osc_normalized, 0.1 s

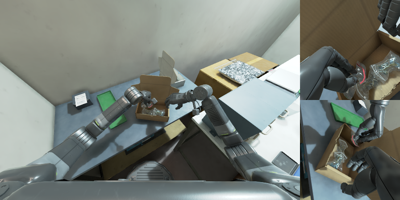R 454 -150 129, 18 0 -98, 24 97 5, 38, tips 15 20 124, 21 73 125, 4 74 125, -13 74 122, -27 76 109. L 501 14 113, 4 -7 -100, -93 36 -6, 0, tips 15 -34 125, 22 -50 125, 4 -48 126, -12 -47 122, -28 -49 109. Base. Head 0 50. Camera 69 -2 664, 64 0 -77, 0 -100 0

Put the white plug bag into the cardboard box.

[-0.003, 0.018, -0.023, -0.036, 0.000, 0.099, 0.19, 0.000, 0.000, 0.000, 0.000, 0.000, 0.000, 0.000, 0.000, 0.000, 0.000, 0.000, 0.000, 0.000, 0.000, 0.000, -0.005, 0.002, -0.118, 0.000, 0.000, 0.000, 1.00, 0.000, 0.000, 0.000, 0.000, 0.000, 0.000, 0.000, 0.000, 0.000, 0.000, 0.000, 0.000, 0.000, 0.000, 0.000, 0.000, 0.000, 0.000, 0.000, 0.000]
